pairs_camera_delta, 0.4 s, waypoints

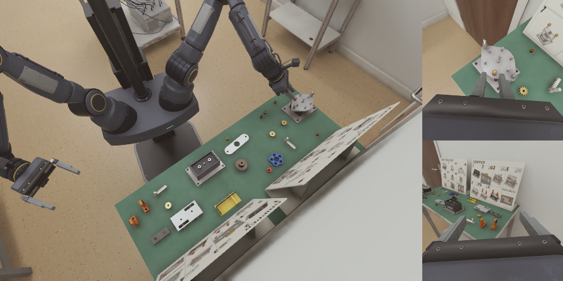R -455 148 708, 93 37 -1, -32 80 -51, 110. L 344 -201 981, 68 42 61, -15 88 -44, 25. Base. Camera 890, -4 -45 -89

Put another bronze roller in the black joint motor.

R: position x=+0 y=+0 z=+0 | L: position x=-49 y=+2 z=+48 rotation rx=+0.5 ry=-2.8 rz=+2.2
